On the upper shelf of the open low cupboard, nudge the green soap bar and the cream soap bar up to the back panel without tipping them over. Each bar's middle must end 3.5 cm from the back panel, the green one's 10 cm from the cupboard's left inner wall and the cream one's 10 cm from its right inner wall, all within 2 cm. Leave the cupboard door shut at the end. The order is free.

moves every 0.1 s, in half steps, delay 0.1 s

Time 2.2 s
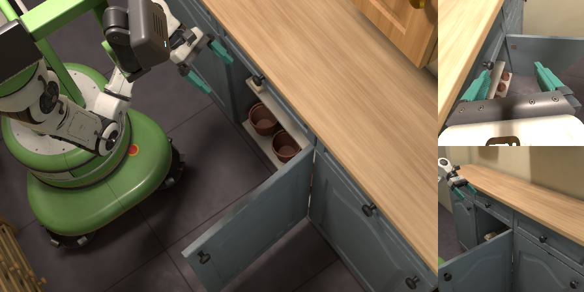C566 R466836448565562456446496416094e388835411

hold
R500498502502496500500
R500494502506490500500
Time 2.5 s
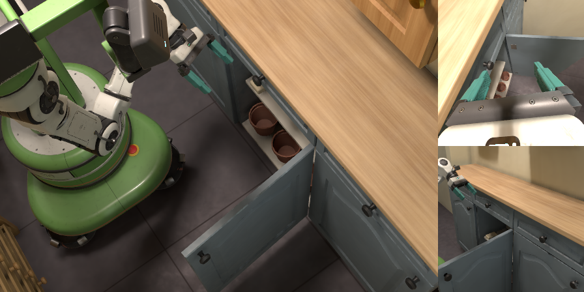C566 R466836448565562457447497415094e387835410

R503490503510482500500
R506486507513474501500
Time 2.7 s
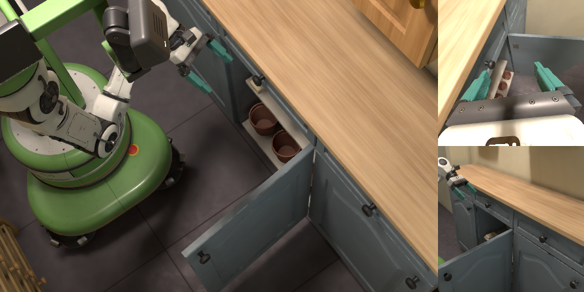C566 R466835448568564463452500412094e387836408

R506482509511470501500
R506478509511468501500
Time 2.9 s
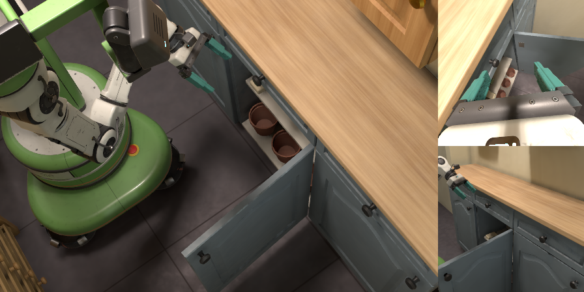C566 R467833449571565473462503407094e386836405

R506478509509468502500
R507476511504468501500
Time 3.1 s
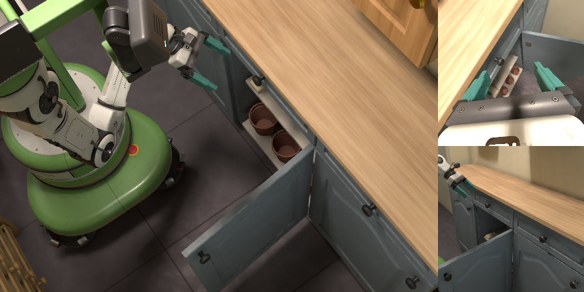C566 R467830450573567484473507404094e385837402

R507478511500466500500
R507480511496466501500
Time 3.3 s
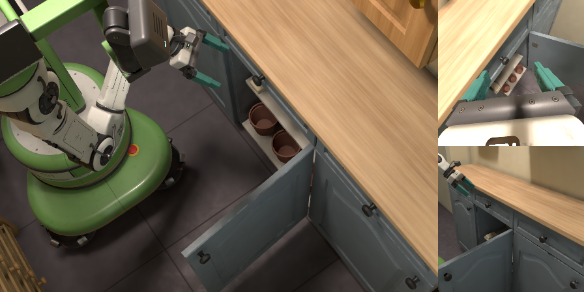C566 R468828451574567494486507401094e385837400

R509482510494466500500
R509484512494468500500
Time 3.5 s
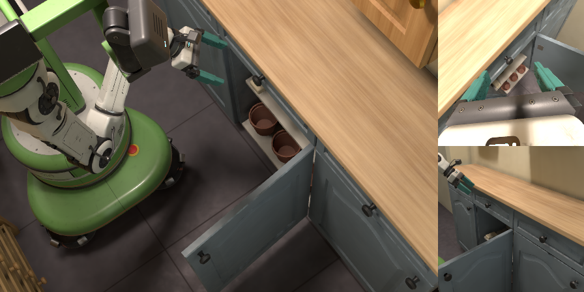C566 R469826452574567501498504400094e384837399

R507488513494468500500
R507490513493466498500
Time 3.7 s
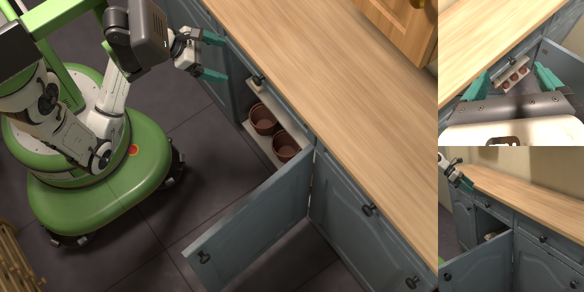C566 R470825454574567509510502401094e384837399

R507494513495466497500
R505496513497466497500
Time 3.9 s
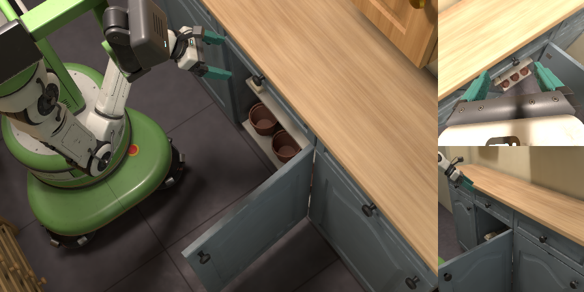C566 R471824455573567517522500403094e384837397

R505496513499468496500
R505498513501468496500
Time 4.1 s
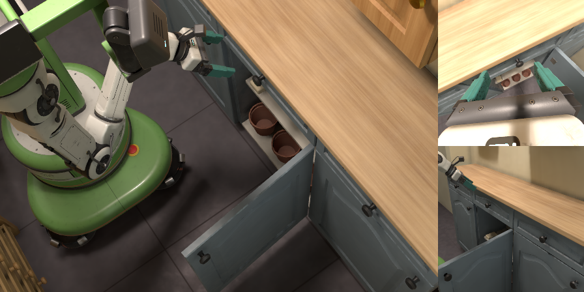C566 R471824457571566525534499406094e383837395

R505500511503470495500
R502500508503478497500
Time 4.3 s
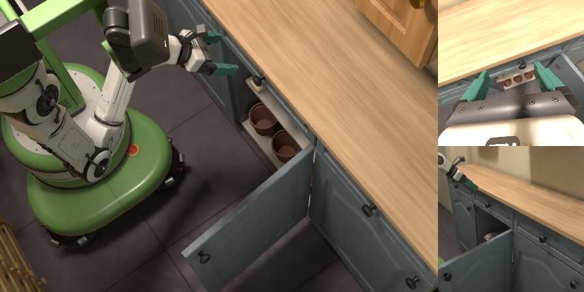C566 R472824458569564533545499411094e383837393

R501500506504486499500
hold
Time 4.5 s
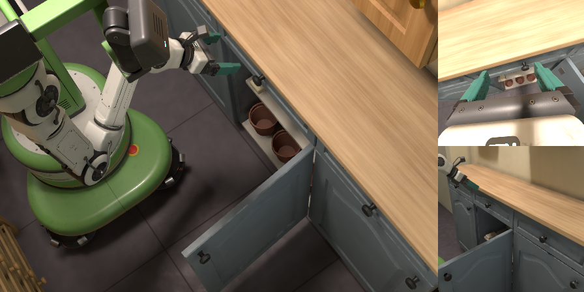C566 R472824459567564538550500413094e382837392

hold
hold
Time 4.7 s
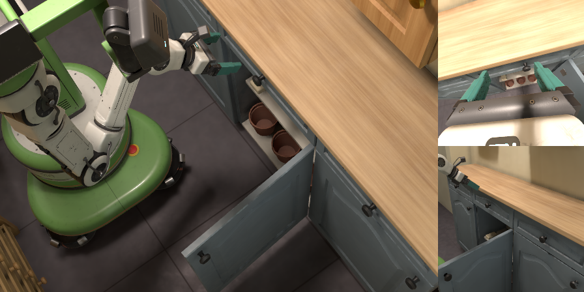C566 R472824459567563539550500413094e382837392

R498502500
R498508500e501508496
R500516500e503518497
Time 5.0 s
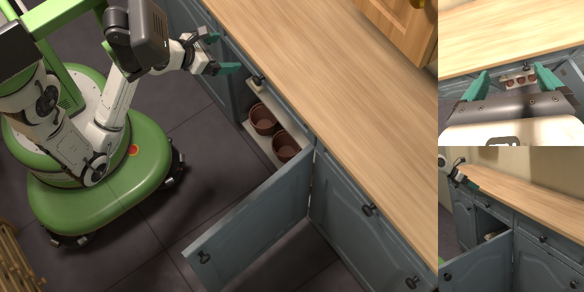C566 R472825459567563539550500413094e382838392

R500524500e502528500
R500530500e500534502
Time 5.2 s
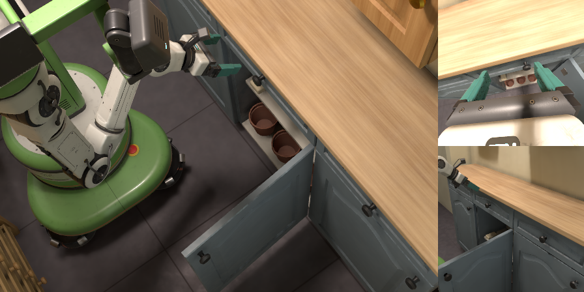C566 R472827459567563539550500413094e382840391

R500540500e500540500
R500548500e497542497
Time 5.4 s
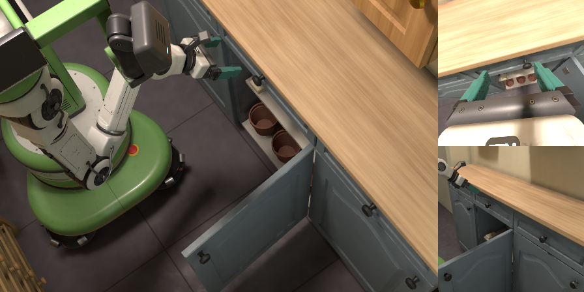C566 R472832459567563539550500413094e382845391

R500554500e496542491
R500546498e499542494
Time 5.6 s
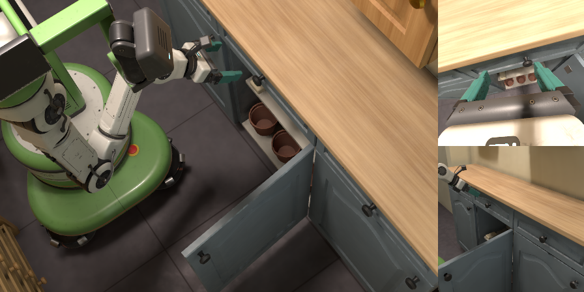C566 R472837459567563539550500413094e382849390

R500542500e500542498
R500538500e500542502
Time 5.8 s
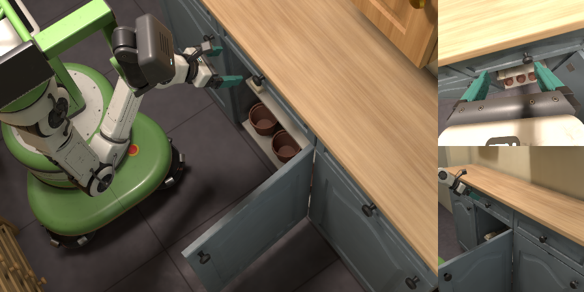C566 R472842459567563539550500413094e382854390

R500540500e500542502
R500540500e500542500
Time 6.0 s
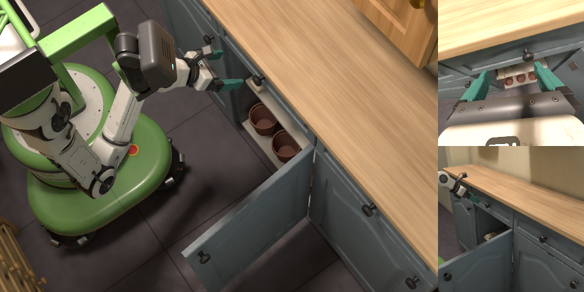C566 R472846459567563539550500413094e382858390

R500540500e500542502
R500540500e500542500
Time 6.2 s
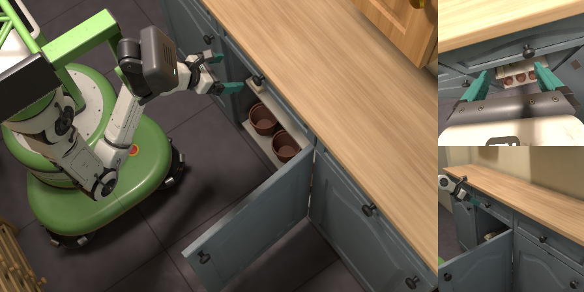C566 R472851459567563539550500413094e382862390

R500540500e500542500
R500542500e500542498
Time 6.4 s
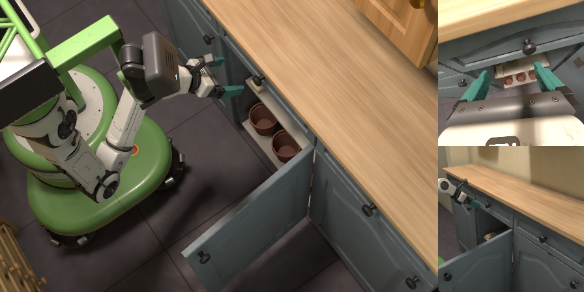C566 R472855459567563539550500413094e382867390

R500542500e500542500
R500540500e500542502
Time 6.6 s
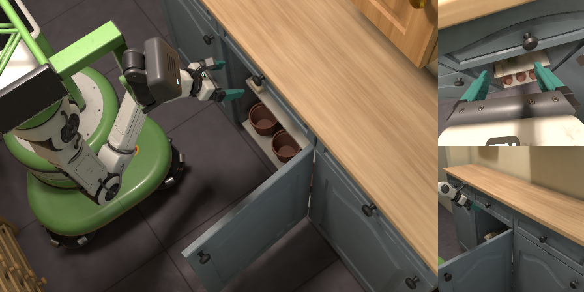C566 R472860458567563539550500413094e382871390

R500540500e500542500
R500540500e500542500
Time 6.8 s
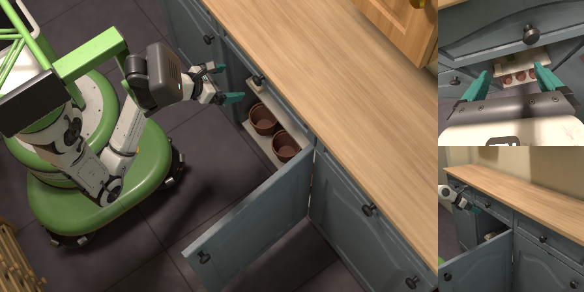C566 R472864458567563539550500413094e382876390

R498540500e500542500
R500542500e498542500
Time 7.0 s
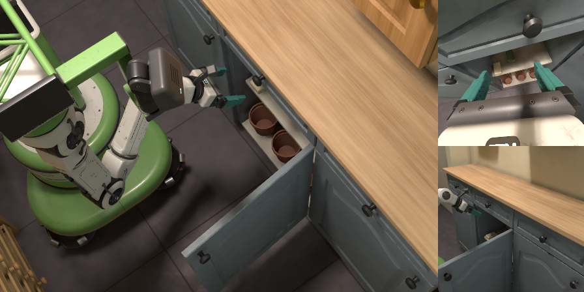C566 R472869459567563539550500413094e382880390

R500540500e500542500
R500540500e500542500
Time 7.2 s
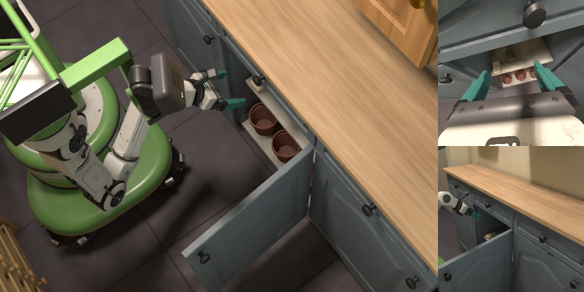C566 R472873458567563539550500413094e382885390

R498540500e500542500
R500542500e500542500
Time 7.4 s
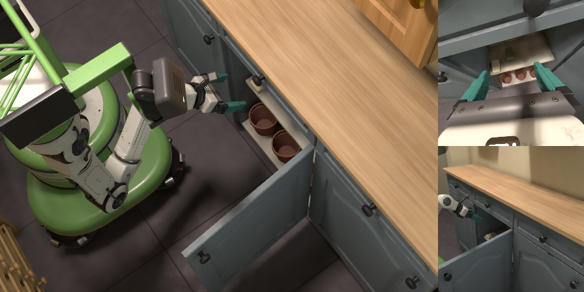C566 R472877459567563539550500413094e382889390

R500540500e500542500
R500542500e500542500
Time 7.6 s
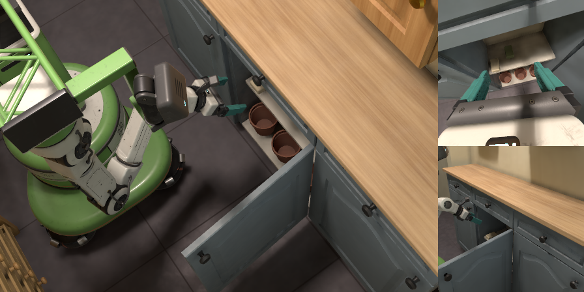C566 R472882459567563539550500413094e382894390

R500542500e500542500
R500542500e500542500
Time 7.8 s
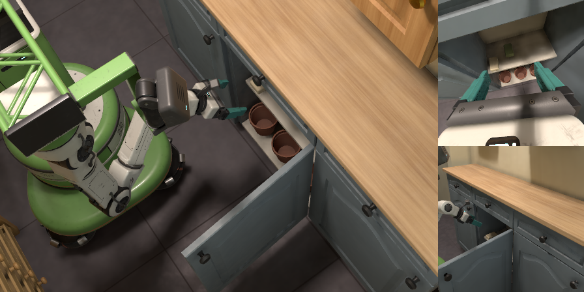C566 R472887459567563539550500413094e382898390

R500540500e500542502
R500540500e500542502
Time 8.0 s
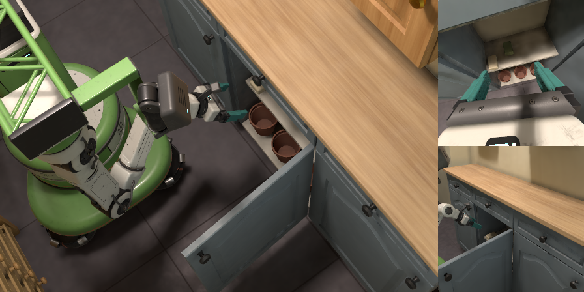C566 R472891459567563539550500413094e382903390

R500538500e500542502
R500532500e503542505
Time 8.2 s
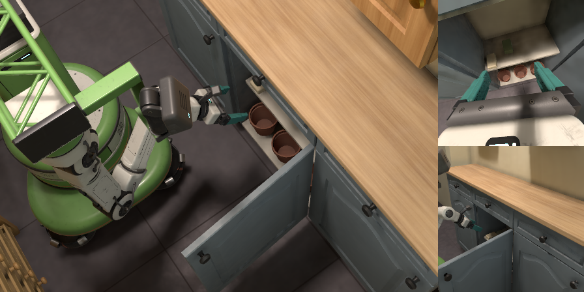C566 R472895459567563539550500413094e382907391

R500524500e504536507
R500514500e501522506
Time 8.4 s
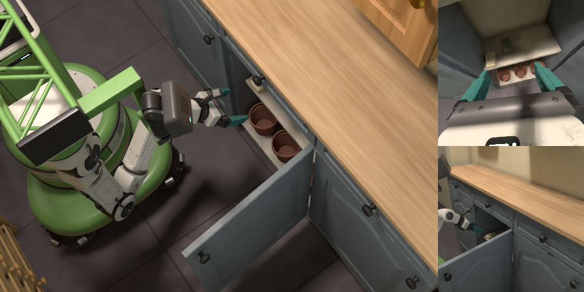C566 R472898459567563539550500413094e383911391

R500506500
hold
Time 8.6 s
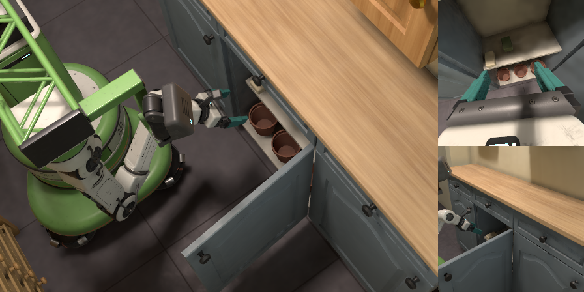C566 R472898459567563539550500413094e383912392

hold
hold
hold
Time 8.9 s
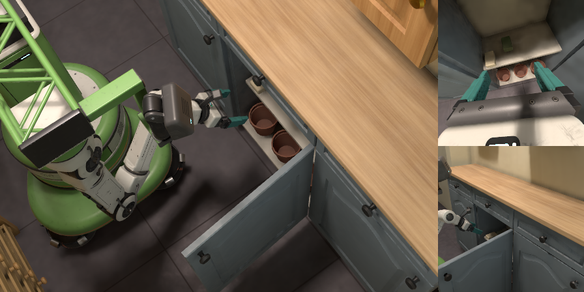C566 R472899459567563539550500413094e382912392

R515520511500500500460
R533542523500498500460
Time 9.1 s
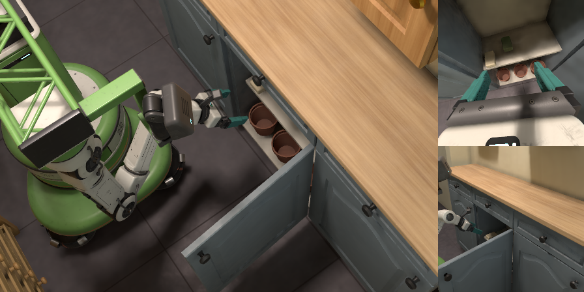C566 R473900459567563539550500413094e383912392

R545556532500496500460
R550562535
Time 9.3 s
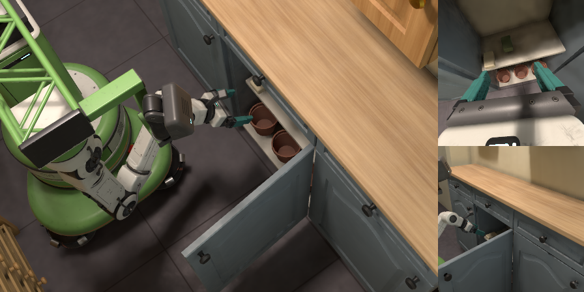C566 R478906463566564539551500414092e384912394

R552564536500496500460
R552566536500496500460
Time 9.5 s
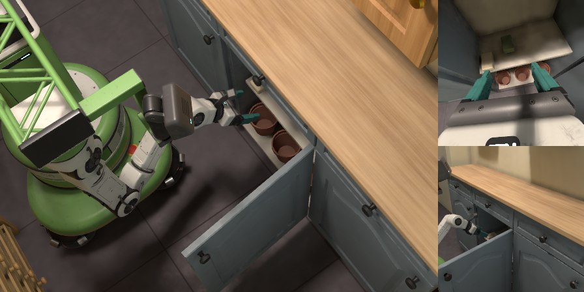C566 R483913466566564540552500415074e385912396

R553566538500496500460
R553566538500496500460
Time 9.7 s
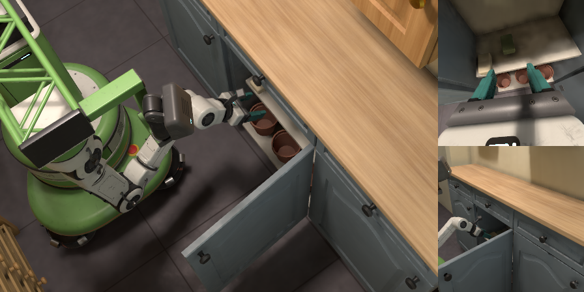C566 R489920471565564541554500416056e387911400

R553566538500496500468
R553566538
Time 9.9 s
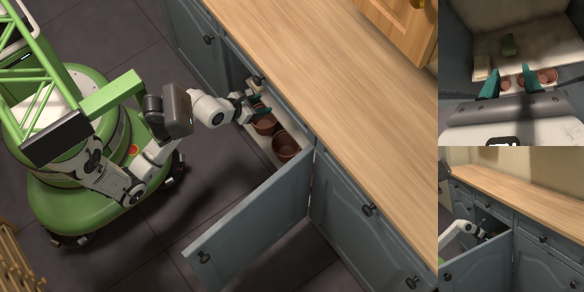C566 R495927475564564542555500416038e390911404

R552564536500498500500
R550562535500496500500
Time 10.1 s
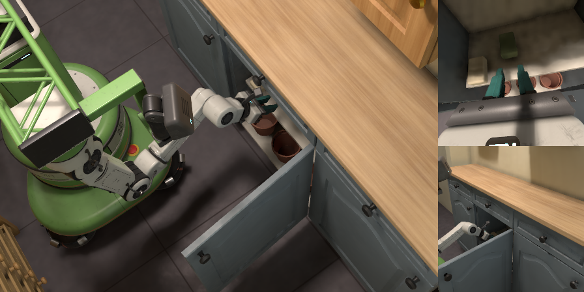C566 R500934479564564542555500417024e393910409

R545556532
R535544526500498500500e522488540
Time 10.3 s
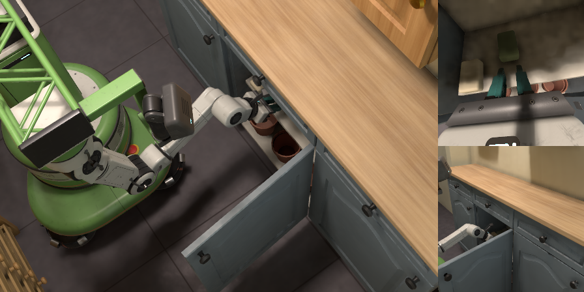C566 R505941482563564543556500417024e397908413

R520524515
hold
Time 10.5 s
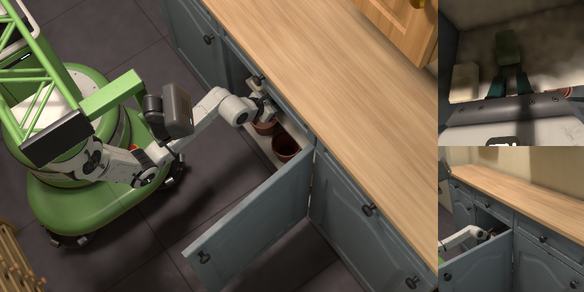C566 R508944484563564544557500418024e398907416

hold
hold
R513496509
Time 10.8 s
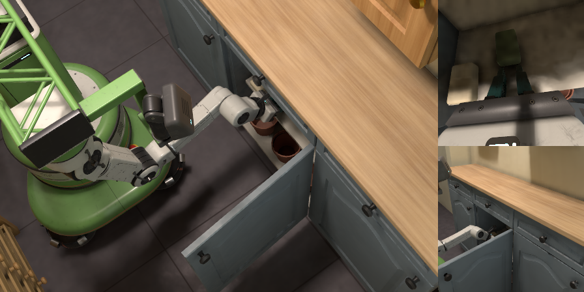C566 R508944484563564543557500418024e398907416

R525496518500498498500
R535496526e535482524
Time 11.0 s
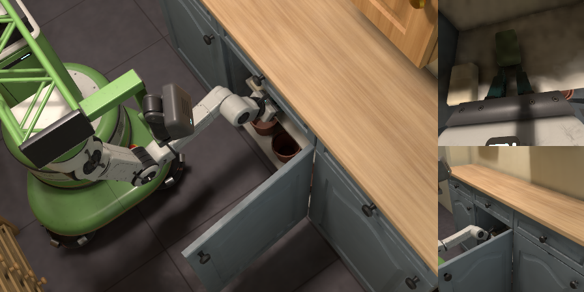C566 R510943485563564544557500418024e400906419

R540498529500500500500e542478527
R545498530e545476532
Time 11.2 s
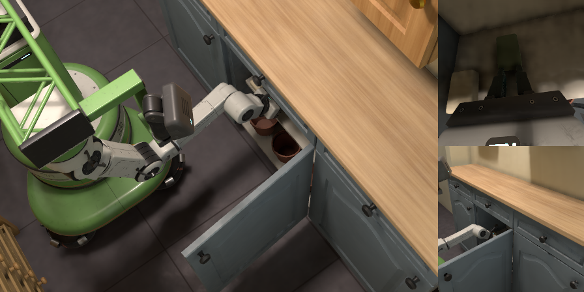C566 R514943488563564544557499418024e405904421

R543498530e544474534
R540498527e542476527
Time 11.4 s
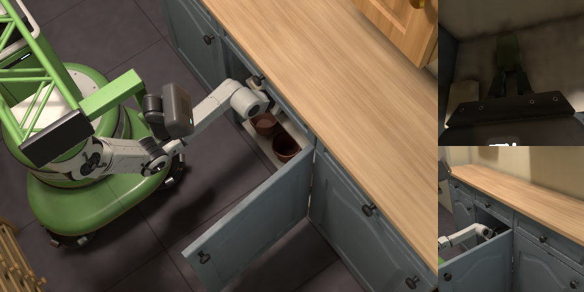C566 R518943491563564544557500418024e409901425

R533498523e539478517
R525502516e532482511
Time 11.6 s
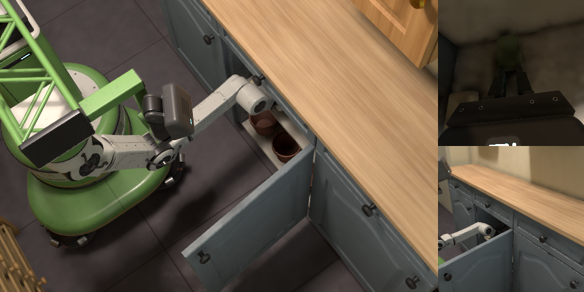C566 R522943494563564544557500418024e414899427

R518500514e525486508
R510500508
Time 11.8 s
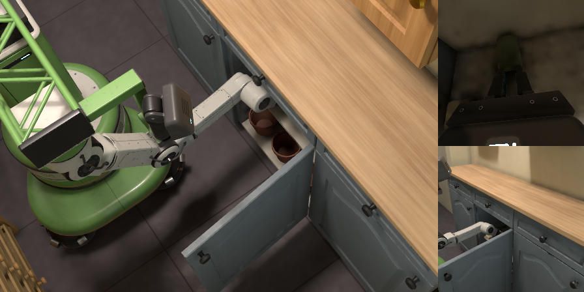C566 R525943496563564544557500418024e416897428

hold
hold
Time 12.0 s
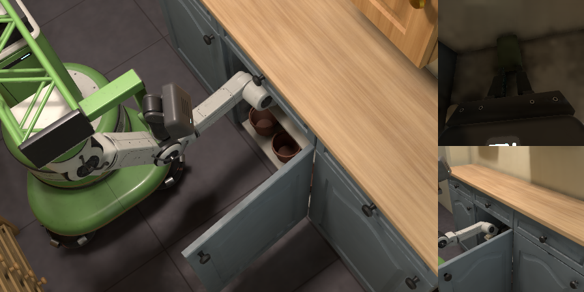C566 R525943496563564544557500418025e417897428

R487500489500502500540
R467498475500502500540e474526463
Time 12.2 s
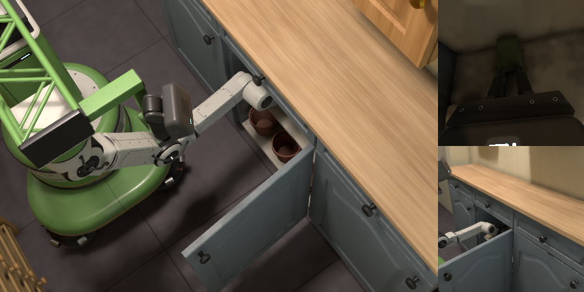C566 R525943496563564544557500418024e416898427

R443498463500498500540e453540444
R427498455500496500540
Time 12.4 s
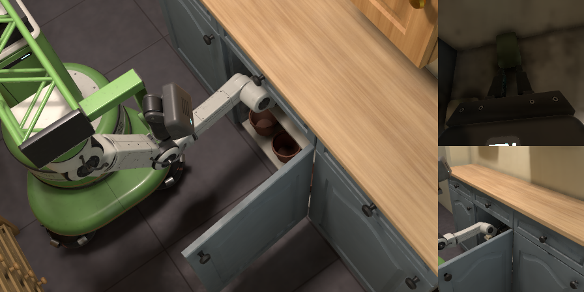C566 R521942493563564544557500418032e411902421

R417498449500494500540
R414498445500494500540
